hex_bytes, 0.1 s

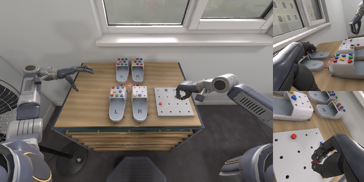R 255 521 362, -1 100 1, -65 -1 76, 4, tips 14 35 125, 24 54 126, 6 55 126, -10 40 63, -21 39 57. L -298 466 434, 65 76 -8, -67 52 -52, 96, tips 15 23 117, 21 -116 118, 4 -117 119, -12 -117 115, -28 -114 95. Base. Head 0 52. Camera 623, 0 79 61, 100 0 0

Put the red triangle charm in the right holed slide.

88D8827998007FD8D4FFF800800800800800800800800800800800800800800800800800800800800800011800800800800800800800800800800800800800800800800800800800800
